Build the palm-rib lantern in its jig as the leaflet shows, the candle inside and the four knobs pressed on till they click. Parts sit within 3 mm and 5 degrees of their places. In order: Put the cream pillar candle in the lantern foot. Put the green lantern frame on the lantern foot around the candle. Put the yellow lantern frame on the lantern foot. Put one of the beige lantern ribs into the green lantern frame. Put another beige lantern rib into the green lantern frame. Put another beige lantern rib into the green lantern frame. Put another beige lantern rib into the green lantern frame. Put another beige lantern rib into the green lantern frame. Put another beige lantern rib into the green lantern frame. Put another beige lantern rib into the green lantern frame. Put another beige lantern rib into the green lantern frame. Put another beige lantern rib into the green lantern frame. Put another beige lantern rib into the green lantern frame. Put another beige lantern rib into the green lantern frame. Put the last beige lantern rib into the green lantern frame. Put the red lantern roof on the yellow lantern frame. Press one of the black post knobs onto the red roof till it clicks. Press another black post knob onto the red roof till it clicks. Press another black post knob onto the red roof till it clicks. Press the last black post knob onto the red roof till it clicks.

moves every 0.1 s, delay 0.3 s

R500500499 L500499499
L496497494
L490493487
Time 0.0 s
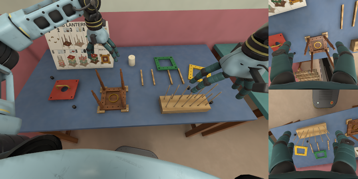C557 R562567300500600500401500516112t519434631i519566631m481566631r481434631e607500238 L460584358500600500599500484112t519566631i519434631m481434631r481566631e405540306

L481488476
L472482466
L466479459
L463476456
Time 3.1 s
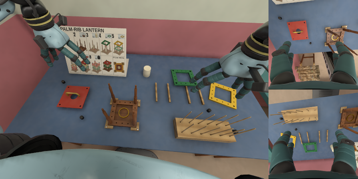C557 R563568300500600499401500516112t519434631i519566631m481566631r481434631e608500234 L436568328500600500599500484112t519566631i519434631m481434631r481566631e383540280

B518507514
hold
hold
hold
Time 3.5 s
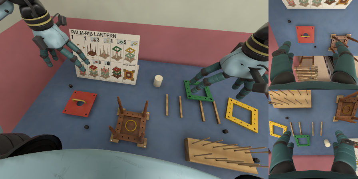C557 R563568299500600499401500516112t519434631i519566631m481566631r481434631e608500235 L436568327500600499599500484112t519566631i519434631m481434631r481566631e382540279

hold
hold
hold
hold
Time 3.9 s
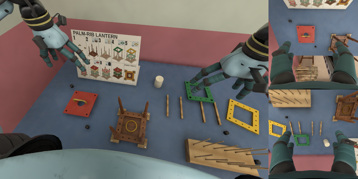C556 R562567300500600500401500516112t519434631i519566631m481566631r481434631e607500239 L436568328500600500599500484112t519566631i519434631m481434631r481566631e381540282

hold
hold
hold
hold
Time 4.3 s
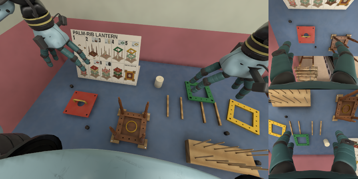C557 R563567300500600500401500516112t519434631i519566631m481566631r481434631e607500238 L436568328500600500599500484112t519566631i519434631m481434631r481566631e382540281

R500488499
R500475499
R500465498
R500464498
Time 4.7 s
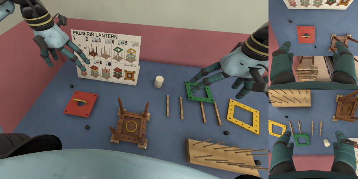C557 R563567300500600500401500516112t519434631i519566631m481566631r481434631e607500239 L436568328500600500599500484112t519566631i519434631m481434631r481566631e382540281

R500474498
R500485499
hold
hold
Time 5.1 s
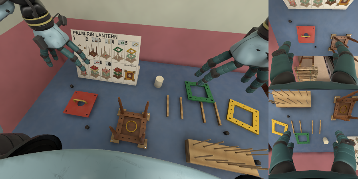C557 R563557300500600500401500516112t519434631i519566631m481566631r481434631e606498237 L436568328500600500599500484112t519566631i519434631m481434631r481566631e382540281

hold
hold
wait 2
R501500498
hold
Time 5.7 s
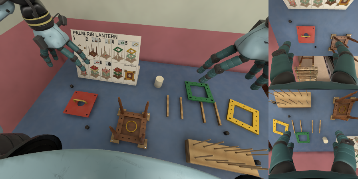C557 R563555300500600500401500516112t519434631i519566631m481566631r481434631e605498236 L436568328500600500599500484112t519566631i519434631m481434631r481566631e382540281

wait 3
R501499499
R504497499501500501500
R510494501503500503500
R519489502505500506500e512511486
R528485503507499509500e515515479
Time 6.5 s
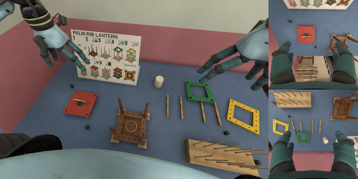C557 R563555300500600500401500516112t519434631i519566631m481566631r481434631e605498236 L436568328500600500599500484112t519566631i519434631m481434631r481566631e382540281

R536482503509498512500e519521473
R542481503511497515500e522528470
R547483502514495518500e525537469
R549487501516492520500e526547470
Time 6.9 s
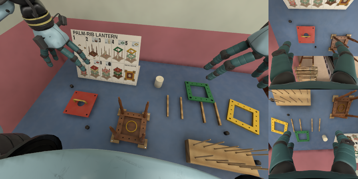C557 R568552301494600504401494516112t519434631i519566631m481566631r481434631e609501232 L436568328500600500599500484112t519566631i519434631m481434631r481566631e382540281

R548493502519487522500e527557476
R542500505521482523500e525564485
R531508511524477523500e523570499
R516515518526472522500e520573515
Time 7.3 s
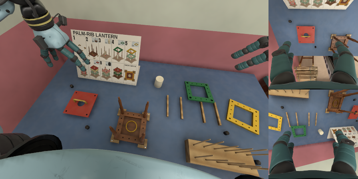C557 R581546302474595517404472509112t519434631i519566631m481566631r481434631e617513221 L436568328500600500599500484112t519566631i519434631m481434631r481566631e382540281

R497519527528466521500e514573533
R476520536530460518500e507568553
R454518544532456514500e499554567
R433513549531454510500e489538582
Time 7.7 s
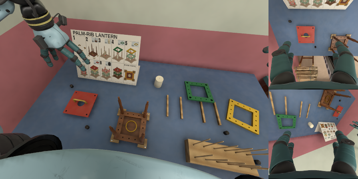C557 R592547306444577530417449477112t519434631i519566631m481566631r481434631e625535219 L436568328500600500599500484112t519566631i519434631m481434631r481566631e381540282

R418512553521458507500e479518591
R412516554504468502500e468502595
R412523553488479494500e458483593
R417527548479489483500e449469586
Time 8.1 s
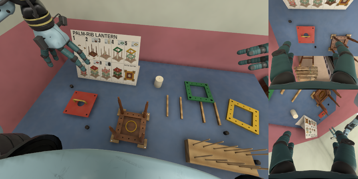C557 R581553319419555519451452427112t519434631i519566631m481566631r481434631e625555239 L436568328500600500599500484112t519566631i519434631m481434631r481566631e381540281

R426527542478496473500e442458575 Le500500500
R438523536481502466500e437449561
R454516531487506461500e435444547
R470507529494510458500e435444534
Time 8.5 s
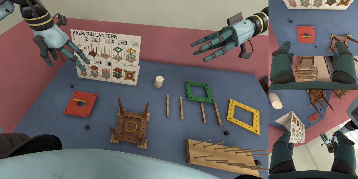C557 R553559335418556490476449417112t519434631i519566631m481566631r481434631e613552269 L436568328500600500599500484112t519566631i519434631m481434631r481566631e382540281

R485497527500513458500e438446522
R496488526505515460500e441451513
R504479523508515464500e447457505
R508473520510515468500e453464500
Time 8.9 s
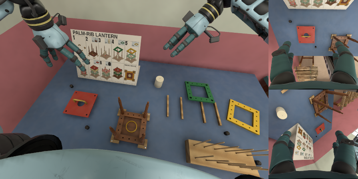C557 R536567346445581478454449428112t519434631i519566631m481566631r481434631e592536287 L436568327500600500599500484112t519566631i519434631m481434631r481566631e382540281

R509471516510513474500e460472498
R508474511510511480500e470478497
R507480507507508486500e478487497
R505488503505505492500e487492498
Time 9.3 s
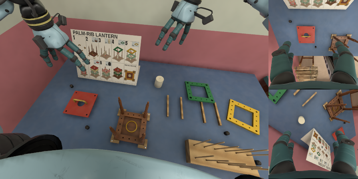C557 R536562355481598489428479434112t519434631i519566631m481566631r481434631e574521290 L436568327500600500599500484112t519566631i519434631m481434631r481566631e382540281

hold
R502498499
hold
hold
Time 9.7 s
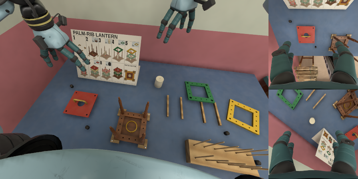C557 R538555358499600499419499441112t519434631i519566631m481566631r481434631e566515289 L436568328500600500599500484112t519566631i519434631m481434631r481566631e382540281

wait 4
R502502498t500512500i500488500m500488500r500512500
R502505498
R502517498t500511500i500489500m500489500r500511500
R501530498t500510499i500490499m500490499r500510499
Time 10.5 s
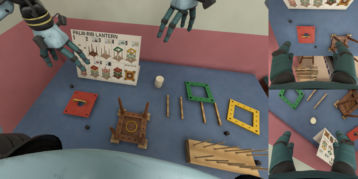C557 R538555359500600500419500442112t519434631i519566631m481566631r481434631e566514288 L436568328500600500599500484112t519566631i519434631m481434631r481566631e382540281

R501547498t500511500i500489500m500489500r500511500
R501560498t500511500i500489500m500489500r500511500
R502568498t500512500i500489500m500489500r500511500
R501571498t500501500i500499500m500499500r500501500
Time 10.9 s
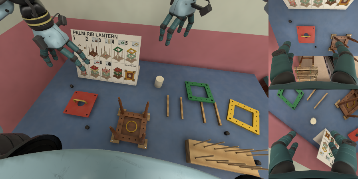C557 R538561359500600500419500442086t519450631i519551631m481552631r481448631e568515289 L436568328500600500599500484112t519566631i519434631m481434631r481566631e382540281

R501572498t500507500i500490500m500490500r500510500
R501573498t500503500i500496500m500496500r500504500
R501573498
R501570498t500504499i500495499m500495499r500505499
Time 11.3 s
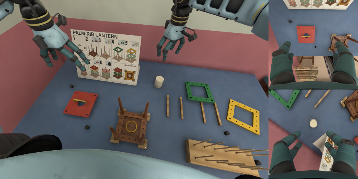C557 R538583359500600500419500442067t519460631i519542631m481542631r481458631e574522290 L436568328500600500599500484112t519566631i519434631m481434631r481566631e382540281

R501560498t500512498i500482497m500482497r500518497
R501547498t500504499i500494499m500494499r500506499
R501529498t500497500i500502500m500502500r500498500
Rt500493501
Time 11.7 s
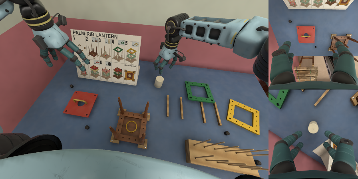C557 R538607358500600499419500442055t519465631i519536631m481536631r481464631e575532293 L436568328500600500599500484112t519566631i519434631m481434631r481566631e382540281

hold
hold
hold
hold
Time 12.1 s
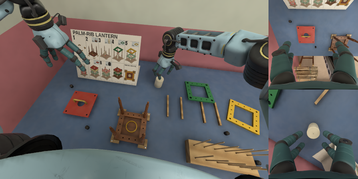C557 R539617358500600500419500442053t519465631i519534631m481534631r481466631e574538294 L436568327500600500599500484112t519566631i519434631m481434631r481566631e382540281

hold
hold
R501499499
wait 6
R500513499
R500526500
R500536499
R500536499
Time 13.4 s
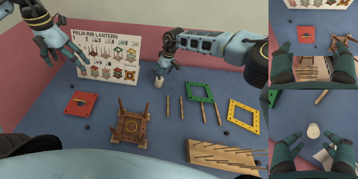C557 R539617358500600500419500442055t519464631i519535631m481535631r481465631e574538294 L436568328500600500599500484112t519566631i519434631m481434631r481566631e382540281

R501529499
R500520499
hold
R500504498
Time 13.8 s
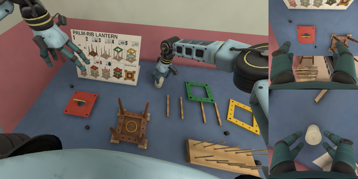C557 R538628359500600499419500442055t519464631i519535631m481535631r481465631e572544295 L436568328500600500599500484112t519566631i519434631m481434631r481566631e382540281

hold
Rt500506500i500494500m500494500r500506500
Rt500512500i500488500m500488500r500512500
Rt500512500i500488500m500488500r500512500
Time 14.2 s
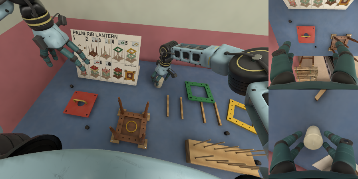C557 R538632359500600500419500442055t519464631i519535631m481535631r481465631e571547296 L436568327500600500599500484112t519566631i519434631m481434631r481566631e382540281

Rt500502500i500497500m500497500r500503500
Rt500506499i500489498m500489498r500511498
Rt500511497i500483495m500482495r500518495
Rt500515495i500478492m500477492r500523492
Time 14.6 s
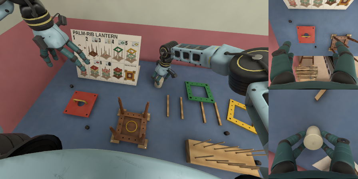C557 R538632359500600500419500442035t519475631i519526631m481526631r481474631e571547296 L436568328500600500599500484112t519566631i519434631m481434631r481566631e382540281

R501499499t500513496i500480493
Rm500480493
Rt500508498i500485495m500485495r500515495
hold
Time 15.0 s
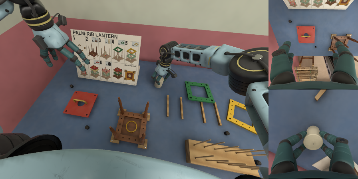C557 R538632359500600500419500442030t519477630i519523630m481524631r481476631e571547296 L436568327500600500599500484112t519566631i519434631m481434631r481566631e382540281

hold
R499490495500499500500r500516495
R496479490500497500500e505481498
R490465481500494500500
R485455473500492500500i500484495m500484495r500517495
R480450466500490500500t499511497i500482494m500481494r500520494
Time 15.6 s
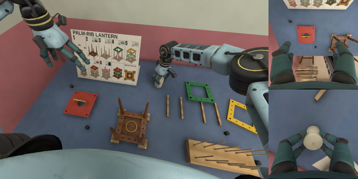C557 R538631358500600500419500441030t519477630i519523630m481524631r481476631e572546296 L436568327500600500599500484112t519566631i519434631m481434631r481566631e382540281

R477448461500488500500t499512496i500479492m500479492r500522492
R476449458499487500500t499513496i500478492m500478492r500523492
R475450457499487500500
R475450457499486500500t500513496
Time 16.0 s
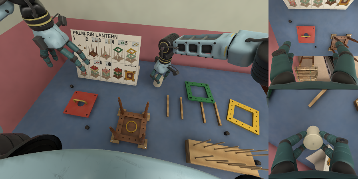C557 R533617350500600501424501434030t519477630i519523630m481524631r481476631e576535294 L436568327500600500599500484112t519566631i519434631m481434631r481566631e382540281

R475450457499486500500
R475450457499486500500
R474450457499487500500
R474451456499487500500
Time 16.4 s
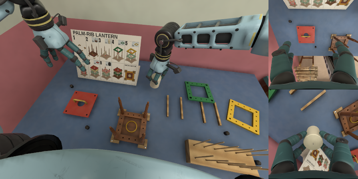C557 R525601337500600501435501424030t519477630i519523630m481523631r481476631e580523289 L436568328500600500599500484112t519566631i519434631m481434631r481566631e382540281

R474453455499486500500
R472460453499485500500
R471469450499484500500e490481490
R468481446499483500500e486484493
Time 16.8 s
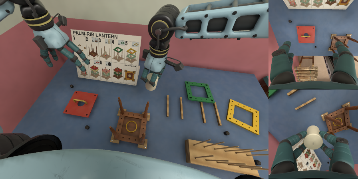C557 R516585323500600501447501415029t519477630i519523630m481523630r481476631e580513284 L436568328500600500599500484112t519566631i519434631m481434631r481566631e382540281

R467492444499482500500e483488496
R469507447499483500500e481494502
R473522454499485500500e479500506
R479539464499489501500e478506511
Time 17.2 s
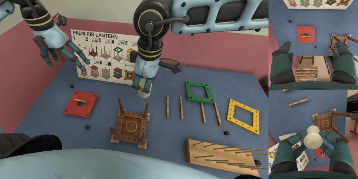C557 R507576307501600501463501407029t519477630i519523630m481523630r481476631e578506280 L436568328500600500599500484112t519566631i519434631m481434631r481566631e382540281

R484552472499491501500
R489559479499494501500
R492561484499495501500
R495560489
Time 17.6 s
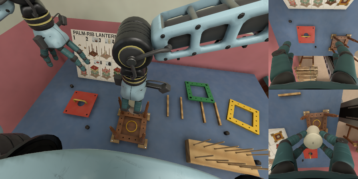C557 R498583293501600501478501402029t519477630i519523630m481523630r481476631e571505281 L436568328500600500599500484112t519566631i519434631m481434631r481566631e382540281

R498558493
R500557496
R501555498
R501547499
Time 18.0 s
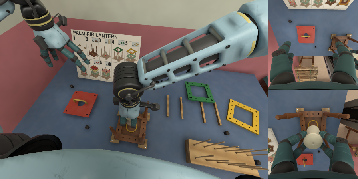C557 R495603288501600500483500401029t519477630i519523630m481523630r481476631e563511287 L436568328500600500599500484112t519566631i519434631m481434631r481566631e382540281

R501537499
R500522498
R500511498i501478492m501479492r501523491
hold
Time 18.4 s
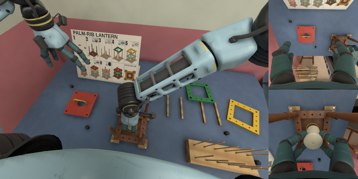C557 R495621288500600499484499401029t519477630i519523630m481523630r481476631e556518291 L436568328500600500599500484112t519566631i519434631m481434631r481566631e382540281

R501500499
Ri501478492m501479492r501522491
Ri501478492m501479492r501522491
Ri501479492m501479492r501522491
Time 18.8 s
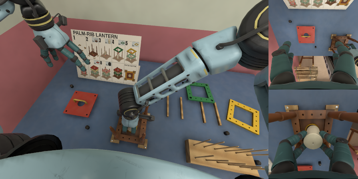C557 R495625288500600500484500401029t519477630i519523630m481523630r481477631e554521292 L436568328500600500599500484112t519566631i519434631m481434631r481566631e382540281

Ri501479492m501479492r501522492
Ri501479492m501479492r501522492
Ri501478492m501479492r501522492
Ri501478492m501479492r501522492
Ri502479492m502479492r502522492
Ri502479492m502479492r502522492
Ri502479492m502479492r502522492
R501500499i502478492m502479492r502522492
R500502500i502478492m502479492r502522492
R500503502i502478492m502479492r502522492
R500503502i502478492m502479492r502522492
R501503501i502478492m502479492r502522492
Ri502478492m502479492r502522492
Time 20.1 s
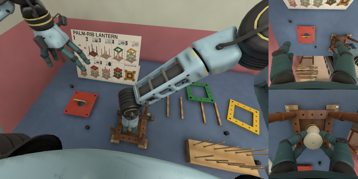C557 R495625288500600500484500401029t519477630i519523630m481523630r481477630e554521292 L436568328500600500599500484112t519566631i519434631m481434631r481566631e382540281

R501502499i502478492m502478492r502522492
R501502499i502478492m502478492r502522492
R501504499i502478492m502479492r502522492
R501505499i502478492m502479492r502522492
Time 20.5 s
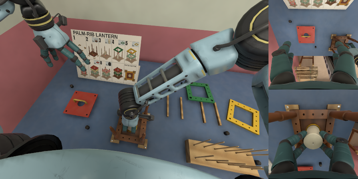C557 R495627289500600500484500401029t519477630i519523630m481523630r481477630e553522292 L436568328500600500599500484112t519566631i519434631m481434631r481566631e382540281

R501505499i502478492m502479492r502522492
R500504499i502478492m502478492r502522492
R500503499i502478492m502478492r502522492
Ri502478492m502478492r502522492
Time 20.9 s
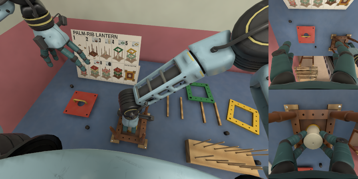C557 R495628289500600500484500401029t519477630i519523630m481523630r481477630e553523292 L436568328500600500599500484112t519566631i519434631m481434631r481566631e382540281

Rt498512497i502478492m502478492r502522492
Ri502478492m502478492r502522492
Ri502478492m502478492r502522492
Rt499512496i502478491m502478491r502522491
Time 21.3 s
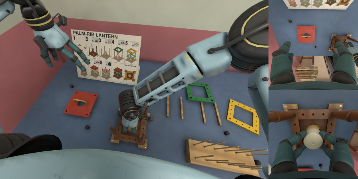C557 R495629289500600500484500401029t519477630i519523630m481523630r481477630e552523293 L436568328500600500599500484112t519566631i519434631m481434631r481566631e382540281

Ri502479492m502479492r502522492
R501500498t499506499i501489497m501489497r501512497
Rt500500501i500500501m500500501r500500501
Rt500498500i500502500m500502500r500498500
Rt500496500i500504500m500504500r500496500
R501500499t500493499i500507499m500507499r500493499
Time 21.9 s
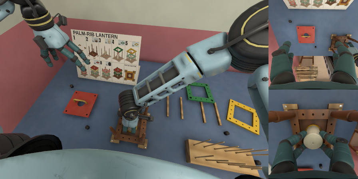C557 R495629289500600500484500401030t519476630i519523630m481523631r481476631e552523293 L436568328500600500599500484112t519566631i519434631m481434631r481566631e382540281

Rt499492500i500508500m500508500r500493500
Rt499495500i500506500m500506500r500495500
Ri500503500m500503500r500498500
hold
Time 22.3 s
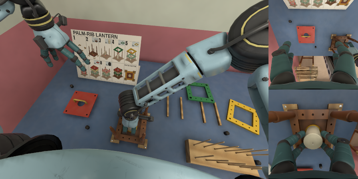C557 R495629289500600500484500401041t519471630i519528631m481528631r481471631e552523293 L436568328500600500599500484112t519566631i519434631m481434631r481566631e382540281

hold
R501489499t500502500i500496500m500496500r500504500
R501476499t500507500i500489499m500489499r500511499
R500457499t500503500i500496500m500495500r500505500
R501444499t501500500i500501500m500501500r500499500
R501435499i500505501
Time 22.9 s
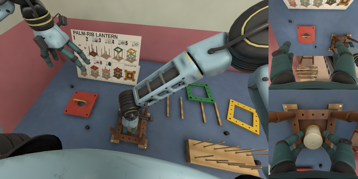C557 R495629289500600500484500401048t518468631i519532631m481532631r481468631e552523293 L436568328500600500599500484112t519566631i519434631m481434631r481566631e382540281

R502433499
R506435502500497500500
R513441507500494500500
R524454514500488500500
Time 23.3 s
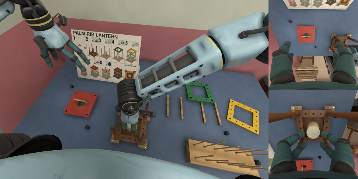C557 R495613289500600500483500401042t519470631i519529631m481528631r481472631e559515289 L436568328500600500599500484112t519566631i519434631m481434631r481566631e382540281

R534468520499484500500
R542482525499480500500
R546491528500478501500
R548498529500476501500
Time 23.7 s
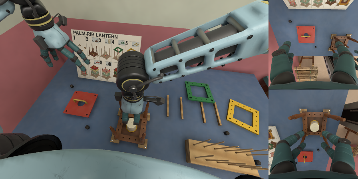C557 R498593291499600501489501401045t519470631i519531631m481530631r481470631e569509285 L436568328500600500599500484112t519566631i519434631m481434631r481566631e382540281

R549501530500476501500
R550507530500476500500
R550512530500476500500
R550520530500476500500e529521490
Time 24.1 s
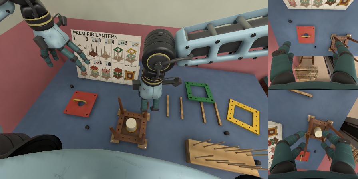C557 R512589300497600500513500401045t519470631i519531631m481530631r481470631e584513282 L436568328500600500599500484112t519566631i519434631m481434631r481566631e382540281

R550525531500476501500
R550530530499476501500
R551531530500476500500
R551531530500476500500
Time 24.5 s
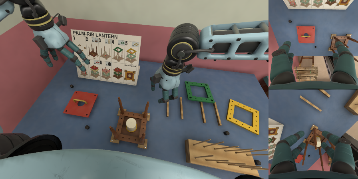C557 R527592310497600498539500408045t519470631i519531631m481530631r481470631e596520279 L436568328500600500599500484112t519566631i519434631m481434631r481566631e382540281

R551531530500476500500
R550531530500476500500
R550532530499476500500
R550532530500476500500
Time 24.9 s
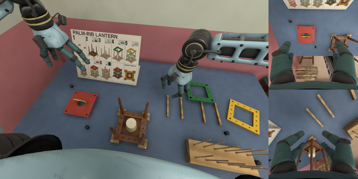C557 R543601320496600496562500422045t519470631i519531631m481530631r481470631e603527276 L436568328500600500599500484112t519566631i519434631m481434631r481566631e382540281

R550532530500476500500
R550531530500476500500
R550531530499476500500
R550531530499476500500
